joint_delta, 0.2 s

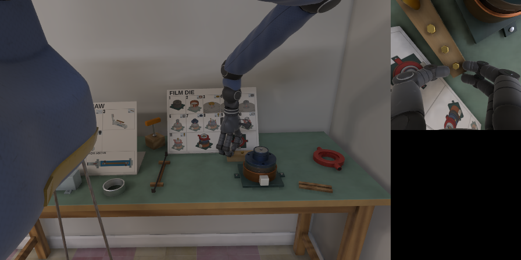R joints 86 46 -123 87 -54 -2 -21, 759 -417 852, 0 -1 -100, -89 46 0, 24, tips 0 -24 159, 15 22 160, -15 22 160. Torso joints 911. Base. Camera -254 -434 1410, 90 15 -41, 15 -99 -4

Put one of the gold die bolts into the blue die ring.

R500500500500500500500491t500505500i500495500m500495500
